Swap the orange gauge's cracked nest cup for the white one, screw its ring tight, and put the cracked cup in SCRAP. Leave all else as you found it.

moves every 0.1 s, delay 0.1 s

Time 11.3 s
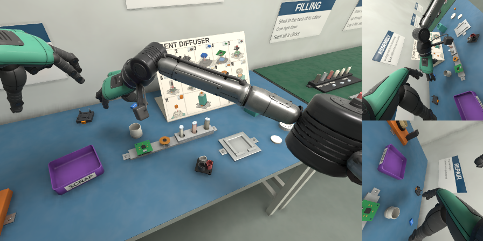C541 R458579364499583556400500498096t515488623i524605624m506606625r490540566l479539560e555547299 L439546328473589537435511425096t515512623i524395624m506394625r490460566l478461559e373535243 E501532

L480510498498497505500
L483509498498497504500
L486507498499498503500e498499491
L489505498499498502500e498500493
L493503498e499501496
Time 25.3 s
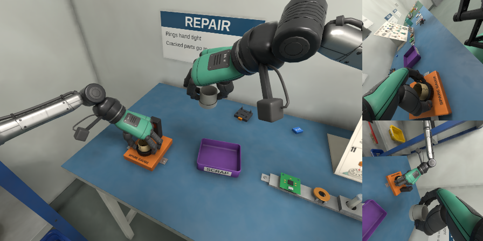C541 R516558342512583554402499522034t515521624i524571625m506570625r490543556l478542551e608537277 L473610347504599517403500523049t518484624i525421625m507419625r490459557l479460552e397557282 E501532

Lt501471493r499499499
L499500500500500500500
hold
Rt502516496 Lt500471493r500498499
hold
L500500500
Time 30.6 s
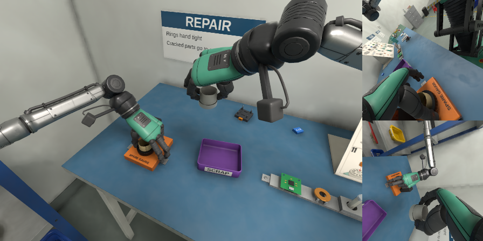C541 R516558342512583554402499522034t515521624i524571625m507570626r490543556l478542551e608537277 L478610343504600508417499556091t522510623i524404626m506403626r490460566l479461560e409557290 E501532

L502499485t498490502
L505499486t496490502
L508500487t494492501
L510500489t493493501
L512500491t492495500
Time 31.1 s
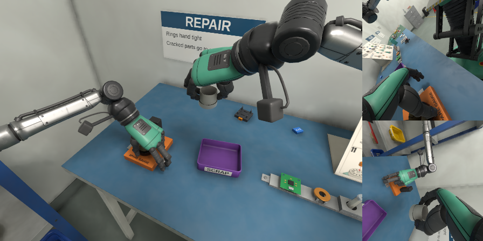C541 R516558342512583554402499522034t515521624i524571625m507570626r490543556l478542551e608537277 L480610335505600507417500556083t521501625i524404626m506403626r490460566l479461560e404558287 E501532

L513500494t492497500
L514500498t493499500
Rt502516496m499493497 L514500501t493501499e508498507
L514500504t493502499
L512499508t494503499
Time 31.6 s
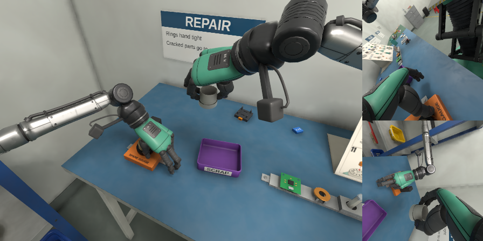C541 R516558342512583554402499522034t515521624i524571625m506570626r490543556l478542551e608537277 L487610333504600507417500556079t516497625i524404626m506403626r490460566l479461560e406558288 E501532

L510499509t495505499
L505499506t496506499
Lt497506499
L499500500t498507499
Lt499508499
L499500501t500508499
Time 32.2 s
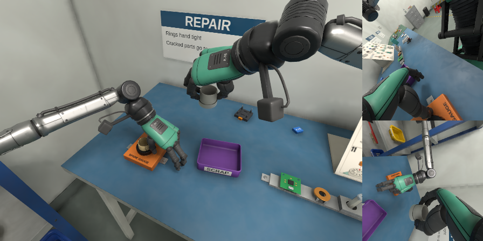C541 R516558342512583554402499522034t516521624i524571625m506570625r490543556l478542551e608537277 L491610336505600507417500556080t512499625i524404626m506403626r490460566l479461560e410558291 E501532

L501500506t500509499
L502500511t501509498
L500500514t500510498
L497500515t500511498
L493501514t500513498
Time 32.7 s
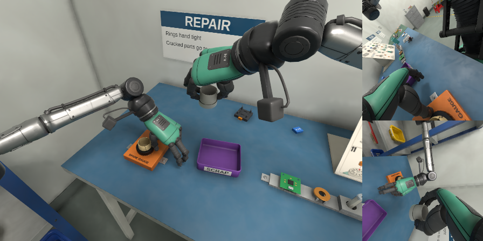C541 R516558342512583554402499522034t516521624i524571625m506570625r490543556l478542551e608537277 L492610340505600507417500556080t513498625i524404626m506403626r490460566l479461560e414558292 E501532

L490501513t502513497
L487500510t506512497
L485500507t508510498
L484500504t510508499
L483500501t512505500
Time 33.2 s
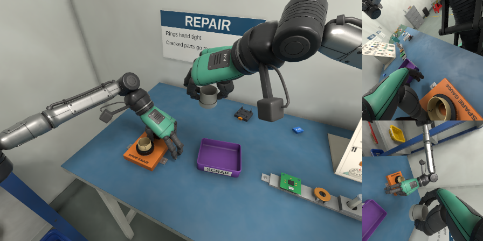C541 R516558342512583554402499522034t516521624i524571625m506570625r490543556l478542551e608537277 L488610346505600507418500557091t507509622i524404626m506403626r490460566l479461560e416558293 E501532

L484500497t514500501
L485500493t513496501
Rt500515497 L487501490t513494502
L490501488t511491502e485498492
L494500485t507490502
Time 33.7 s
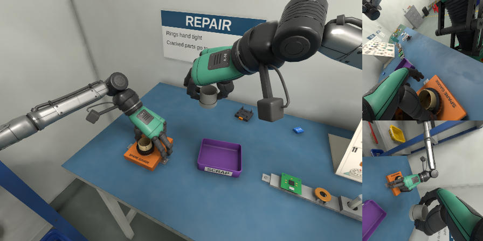C541 R516558342512583554402499522034t515521624i524571625m506570625r490543556l478542551e608537277 L480610345505600508417500556094t519513622i524404626m506403626r490460566l479461560e412558291 E501532

L496500485t503488502
L499500484t499489501
L502500485t498490501
L505500486t496492501
L508500487t494494501
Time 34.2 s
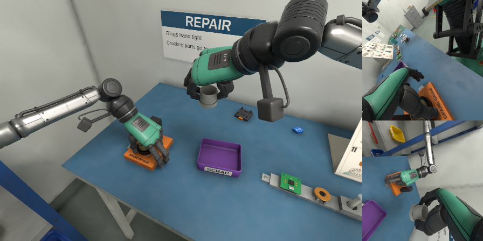C541 R516558342512583554402499522034t515521624i524571625m506570625r490543556l478542551e608537277 L478610338505600507417500556084t524502624i524404626m506403626r490460566l479461560e405558287 E501532

L510500489t493495501
L511500492t492497501
L513500495t492499500
L514499498t492501500
L514499501t492502500
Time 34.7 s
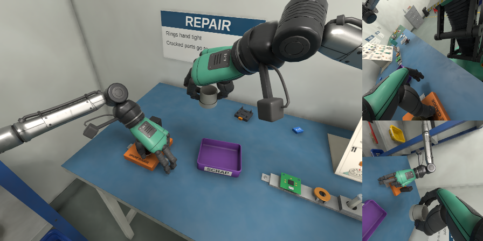C541 R516558342512583554402499522034t515521624i524571625m506570625r490543556l478542551e608537277 L483610333505600507417500556079t519498625i524404626m506403626r490460566l479461560e405559287 E501532

L513499504t492503499
L512500508t493505499
L510500510t494506499
L507500511t496507499
L504499513t498507498
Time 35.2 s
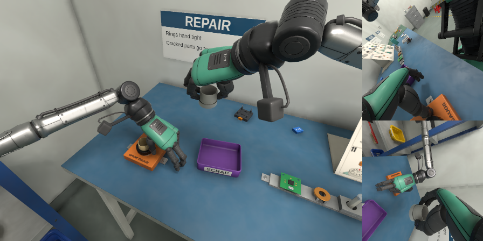C541 R516558342512583554402499522034t515521624i524571625m506570625r490543556l478542551e608537277 L491610336505600507417500556080t512499625i524404626m506403626r490460566l479461560e410559290 E501532

L501499514t498508498e510495506
L497500515t500509498
L494500514t501510498
L491501512t503510498
L488500510t505511498
